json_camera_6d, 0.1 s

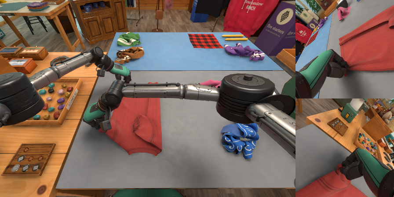R -201 119 518, 0 65 76, -100 1 -1, 0, tips 15 34 123, 21 47 125, 4 45 125, -13 47 122, -28 49 109. L -126 -72 693, 0 64 76, -97 19 -16, 0, tips 16 -40 125, 21 -53 126, 3 -47 124, -12 -47 122, -27 -49 109. Base. Head 0 43. Camera 498, 0 -65 -76
{"right": {"position": [-0.201, 0.119, 0.518], "rotation": [0.013, 0.763, -0.647, -1.000, 0.010, -0.009], "gripper": 0.000, "thumb": [0.015, 0.034, 0.123], "index": [0.021, 0.047, 0.125], "middle": [0.004, 0.045, 0.125], "ring": [-0.013, 0.047, 0.122], "little": [-0.028, 0.049, 0.109]}, "left": {"position": [-0.126, -0.072, 0.693], "rotation": [0.250, 0.739, -0.625, -0.968, 0.194, -0.158], "gripper": 0.000, "thumb": [0.016, -0.040, 0.125], "index": [0.021, -0.053, 0.126], "middle": [0.003, -0.047, 0.124], "ring": [-0.012, -0.047, 0.122], "little": [-0.027, -0.049, 0.109]}, "base": [0.000, 0.000, 0.000], "head": [-0.001, 0.749]}

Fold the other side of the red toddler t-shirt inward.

{"right": {"position": [-0.203, 0.109, 0.506], "rotation": [0.013, 0.762, -0.647, -1.000, 0.009, -0.010], "gripper": 0.000, "thumb": [0.021, 0.074, 0.101], "index": [0.018, 0.025, 0.113], "middle": [0.005, 0.035, 0.119], "ring": [-0.013, 0.048, 0.122], "little": [-0.028, 0.050, 0.109]}, "left": {"position": [-0.126, -0.073, 0.690], "rotation": [0.251, 0.740, -0.624, -0.968, 0.193, -0.160], "gripper": 0.000, "thumb": [0.021, -0.083, 0.098], "index": [0.018, -0.025, 0.112], "middle": [0.005, -0.038, 0.119], "ring": [-0.012, -0.047, 0.122], "little": [-0.027, -0.049, 0.109]}, "base": [0.000, 0.000, 0.000], "head": [-0.002, 0.749]}
